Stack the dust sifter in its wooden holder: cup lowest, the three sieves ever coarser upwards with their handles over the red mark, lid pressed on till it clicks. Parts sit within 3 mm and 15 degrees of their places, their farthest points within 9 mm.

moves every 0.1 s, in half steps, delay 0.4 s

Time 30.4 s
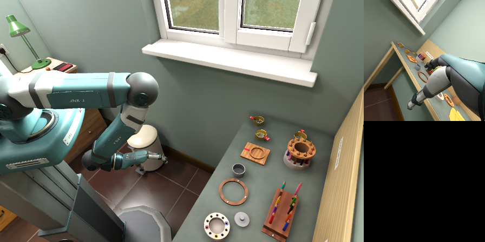C543 R447678374546588510588453509096t515488623i521606624m504606625e461582372

hold
B500500503
B502500509
B503500519
B505500529
B506500539
R499500502 B508500547
B509500554
B511501561
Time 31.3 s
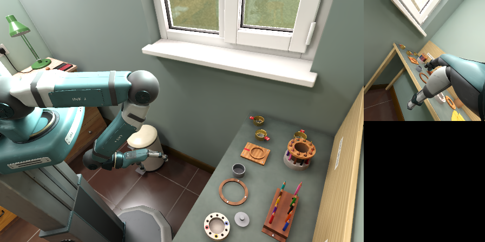C543 R448678377545588512588453513096t515488623i521606624m504606625e461582374

B512501568
B512501574
B513501577
B514501580
B514501583
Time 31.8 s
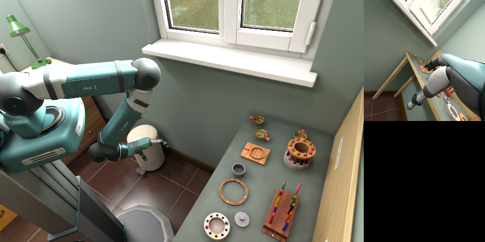C543 R446678396542588521583453532096t515488623i521606624m504606625e460582398

B514501584
B514501584
B514501582
B513501579
B513501576
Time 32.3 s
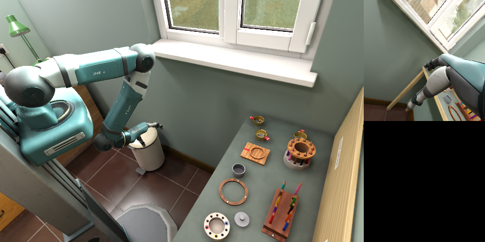C543 R438678421534588532570454554096t515488623i521606624m504606625e451582426

B512501572
B512501566
B510501559
B509501552
B507501544
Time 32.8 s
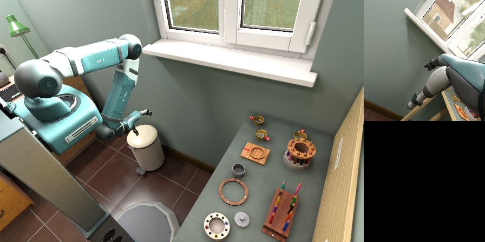C543 R424678442523588541552454572096t515488623i521606624m504606625e434582450

B506500534
B504500525
B503500516
R501500498
B504500495
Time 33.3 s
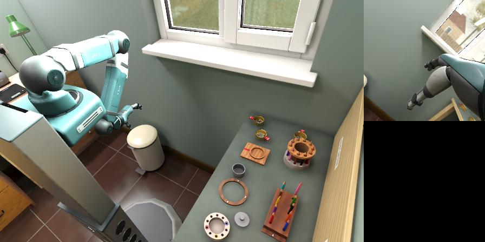C543 R412678452515588544538454580096t515488623i521606624m504606625e421582462

B511500482
B521500469
R504502506 B529499456
R505502504 B537498445
B543498436
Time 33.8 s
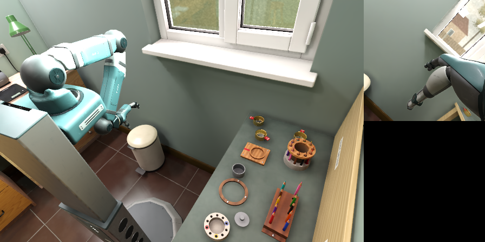C543 R412678454515588544537453580096t515488623i521606624m504606625e421582465

B547497431
B551497424
B553496421
B555496420
B554496420
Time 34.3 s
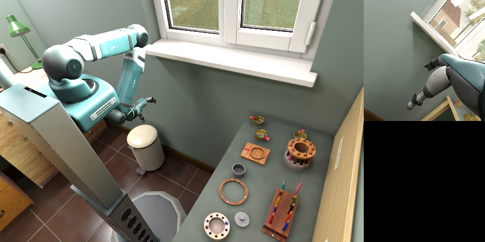C543 R438678464524588540552453571096t515488623i521606624m504606625e449582473

B552496425
R501498498 B548496429
B543497437
B537498447
B530498458
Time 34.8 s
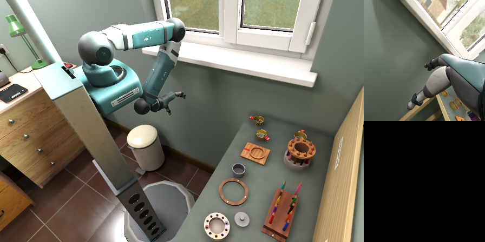C543 R473678469533588533569454555096t515488623i521606624m504606625e481582474

R496500498 B522499468
B514499480
hold
R496498500
hold
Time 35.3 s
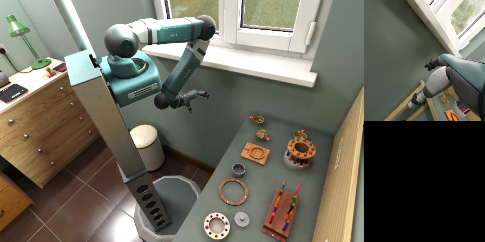C543 R502678466539589525580454539096t515488623i521606624m504606625e515582468

hold
hold
R509500489498504499500t500506501i500494501m500493500
R518500475495510498500t500512501i500488501m500488500
R531500459493514497500t500508501i500493501
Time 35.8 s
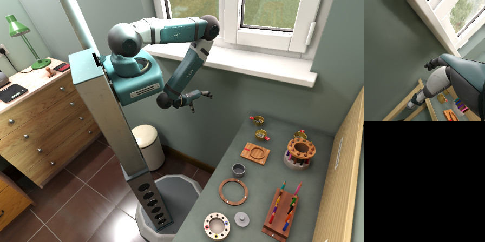C543 R503678465540588525580453538096t515488623i521606624m504606625e517582468

R543500447489520495500t500506500i500495500m500495500
R553500432485522489500t500503500
R558500419481524485500t500507501i500495500m500499500
R560500411475524487500t500503500i500499500
R561500409473522492500t500499500
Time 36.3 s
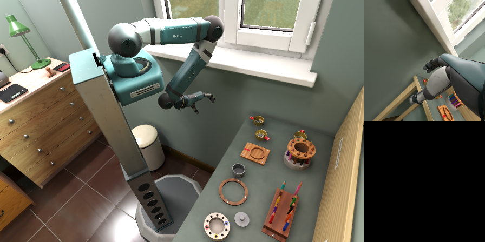C543 R509678457544588516582453533083t515498624i521596626m504595625e521580458

R558500405470520499500
R552500403469518506500
R548502399470518513500t500499500
R542508396472516518500
R534516399473514525500
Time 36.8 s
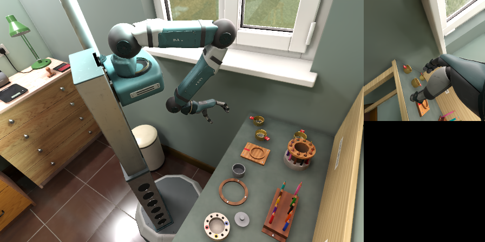C543 R525678434552585487584453526078t515501625i521594626m504594625e527575433

R529524401478510530500
R522532402483510534500
R516538406487510534500
R509540416492508527500
R506538428493506521500
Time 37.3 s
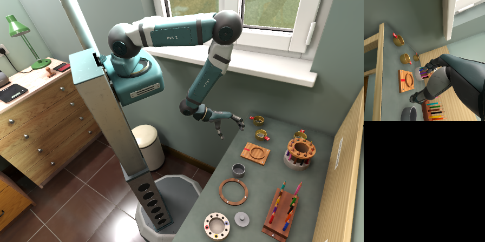C543 R534681410535585462593473525079t515500625i521594626m504594625e526563414

R502530446496506514500
R500522465497504507500
R499512482
hold
hold
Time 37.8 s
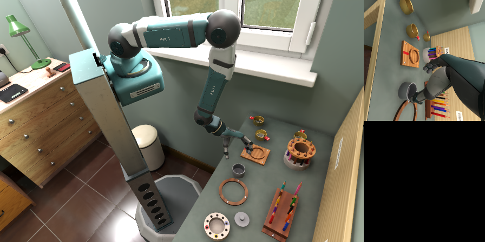C543 R537691388512587452598498520079t515500625i521594626m504594625e521558398

hold
R501510492500502500500t500504500i500496500m500495500
R501522483500504500500
R502534477500506500500t500504500i500496500m500495500
R502538477500506500500t500504500i500496500m500495500
R503534484500504500500t500504500i500496500m500495500
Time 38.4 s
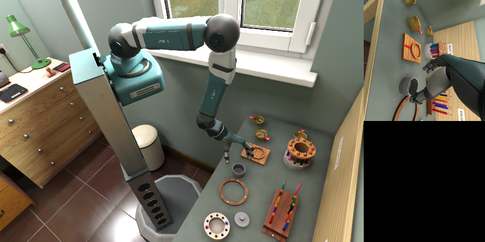C543 R537693384509586451598500518079t515500625i521594626m504594625e520559395

R502528490t500504500i500496500m500495500
R500522496500502500500t500504500i500496500m500495500
R498516499t500504500i500496500m500495500
R500510500t500504500i500496500m500495500
Rt500504500i500496500m500495500
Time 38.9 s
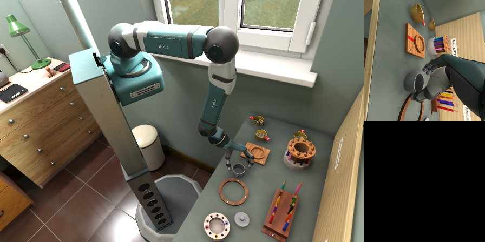C543 R537702379507587450599500514066t515506625i521587626m504586625e519568391

Rt500504500i500495500m500495500
Rt500504500i500495500m500495500
Rt500504500i500495500m500498500
Rt500499500i500495500m500500499
Rt500503500i500498500m500498500
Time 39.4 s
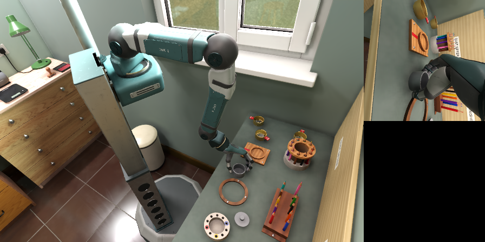C543 R537705379507587450599500513054t515511625i521581626m504579625e519570391

Rt500509499i500496499m500497499
R500498500t501516498i500493498m500495499
R502486501i500493499
R505474504500498500500i500491499m500494499
R519464517500494500500
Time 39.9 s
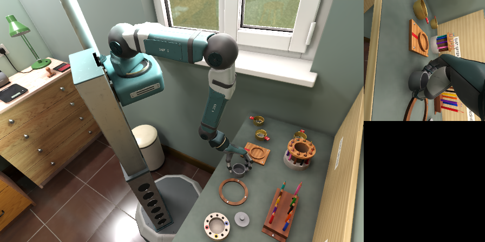C543 R537705379507587450599500514051t515511625i521577626m504577625e519570391

R535460533500488500500
R559464550500482500500
R573472563500478500500
R578480570500478500500
R575488568500480500500
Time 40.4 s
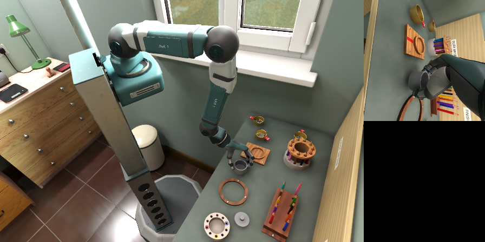C543 R540699381508587451599500516048t516513624i521577625m504576625e520566392

R562500558500484500500
R546512545500488500500
R527520527500492500500
R512520512
R501514503
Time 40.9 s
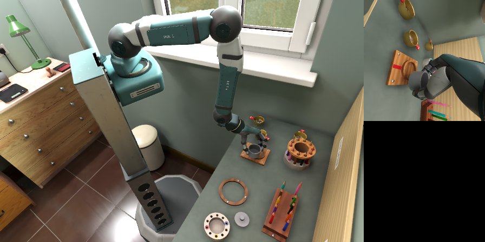C543 R560694398518587453593500536048t516513624i521577625m504576625e525558409

R499504502
R499500502
hold
hold
R498500499
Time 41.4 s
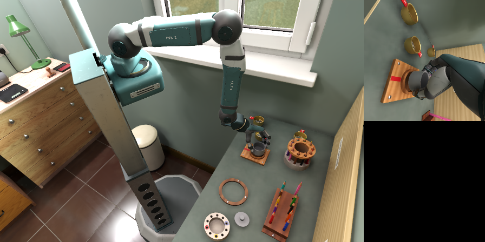C543 R563698401519587454592500539048t516513624i521577625m504576625e526562412

R496502498
R496508498
R498512499
R500514500
R501512498
R500510500
R499510502
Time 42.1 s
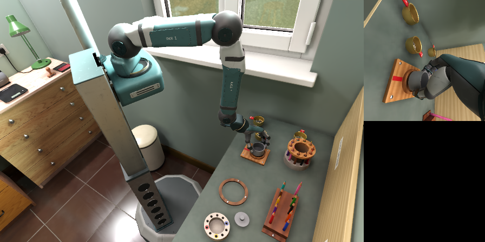C543 R563700401519587454592500539048t516513624i521577625m504576625e526564412

R500506500
hold
hold
hold
R500498500t500507499i500496499m500497499
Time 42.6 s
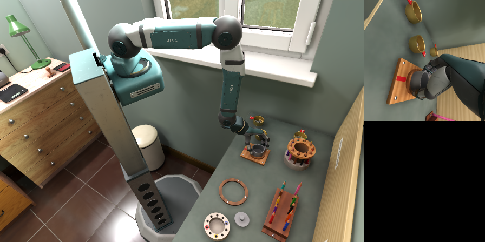C543 R563702401519586454592500539048t515513624i521577625m504576625e526566412

R500496500t500501500i500500501m500499500
R500488500t500498500i500502500m500502500
R499478502t500496500i500504500m500505500
R501462512500498500500t500490500i500512499m500513500
R506452525500494500500t500485500i500516500m500517500
R510450551498486499500t500491500i500513500m500513500
R516458573496480498500i500506500
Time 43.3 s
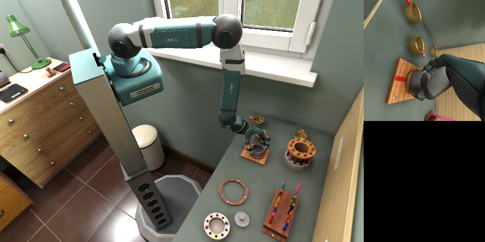C543 R563700401519587454592500539053t515510624i521579626m504578625e526564412

R518476587496476498500t500501500
R518498591496476498500
R517516584499478497500
R515524568499482497500
R510524551498488499500
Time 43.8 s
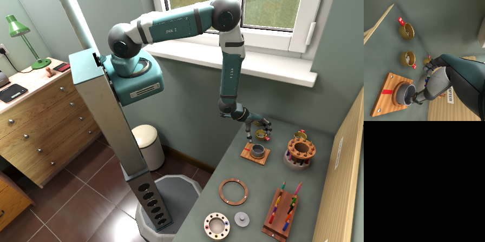C543 R566689413525586455587500549080t515499624i521594626m504594625e526554419

R508520536500492500500
R502512521500496500500
hold
hold
hold
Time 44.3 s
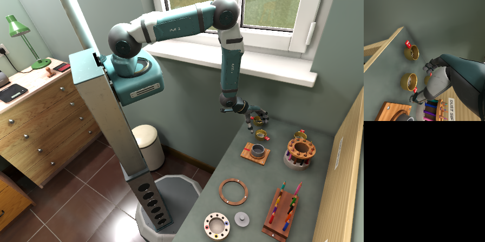C543 R570693431533584458578500562079t515499624i521594625m504594625e527558432

R505510494500502500500t500505500i500495500m500495500
R512522488
R514532482500504500500t500505500m500495500
R515536481500504500500t500505500i500495500m500495500
R508534486500504500500t500505500i500495500m500495500
R506528492t500505500m500495500
